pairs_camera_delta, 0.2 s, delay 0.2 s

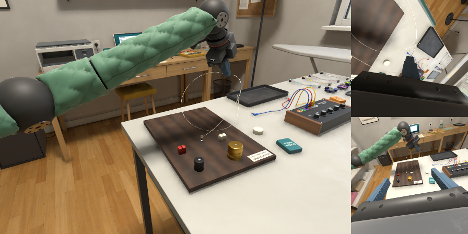R 301 -73 234, -42 -11 90, 88 -28 38, 110. L 179 -155 699, 38 57 73, 50 -79 36, 0. Camera 381, -3 -89 -46

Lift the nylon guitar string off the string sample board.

R: position x=+0 y=+0 z=+0 rotation rx=+0.0 ry=+0.0 rz=-0.1 | L: position x=+51 y=+21 z=-48 rotation rx=+4.2 ry=+11.0 rz=+11.6
